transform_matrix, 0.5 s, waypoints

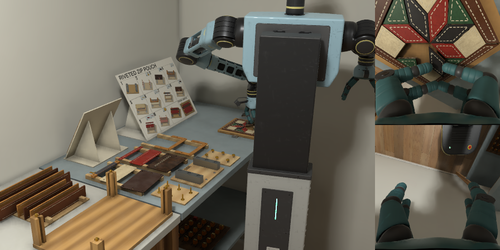R 305 -275 195, 0 0 -100, 0 100 0, 112, tips 19 -66 131, 19 66 131, -19 66 131, -19 -66 131. L 360 149 18, 4 -8 -100, 88 48 0, 14, tips 19 15 108, 19 -15 108, -19 -5 108, -19 7 108. Base. Camera -1571 -73 739, 90 25 -35, 27 -96 0
right matrix: -1.000 0.000 -0.002 0.305 0.000 1.000 0.000 -0.275 0.002 0.000 -1.000 0.195; gripper: 0.112; thumb: 0.019 -0.066 0.131; index: 0.019 0.066 0.131; middle: -0.019 0.066 0.131; ring: -0.019 -0.066 0.131
left matrix: -0.481 0.876 0.040 0.360 0.872 0.483 -0.079 0.149 -0.089 -0.003 -0.996 0.018; gripper: 0.014; thumb: 0.019 0.015 0.108; index: 0.019 -0.015 0.108; middle: -0.019 -0.005 0.108; ring: -0.019 0.007 0.108
base: 0.000 0.000 0.000

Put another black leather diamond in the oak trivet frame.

right matrix: -1.000 0.000 -0.001 0.304 0.000 1.000 0.000 -0.275 0.001 0.000 -1.000 0.195
left matrix: -0.489 0.871 0.040 0.360 0.868 0.491 -0.079 0.148 -0.088 -0.004 -0.996 0.010; gripper: 0.000; thumb: 0.019 0.011 0.106; index: 0.019 -0.009 0.105; middle: -0.019 0.001 0.104; ring: -0.019 0.001 0.104
